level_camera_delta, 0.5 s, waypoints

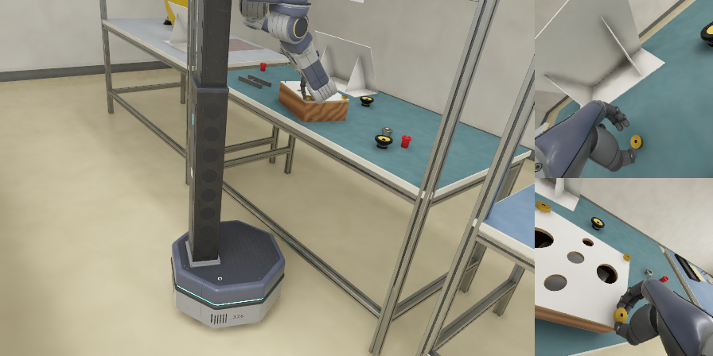R 241 567 1826, 0 100 1, 99 0 13, 17, tips 13 29 124, 24 62 125, 6 61 125, -10 43 56, -22 42 51. L 303 625 2302, 0 100 0, -75 0 -66, 38, tips 15 -20 125, 24 -73 126, 6 -73 125, -10 -40 66, -21 -39 59. Base. Camera 1502, 5 48 88, 99 -10 0

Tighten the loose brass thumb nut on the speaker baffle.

R499500503499483500502t500498500i500502500m500502500r500500500l501499501 L500499500500500500501t500501500i500500500m500500500r500499499l500500500 B500500500
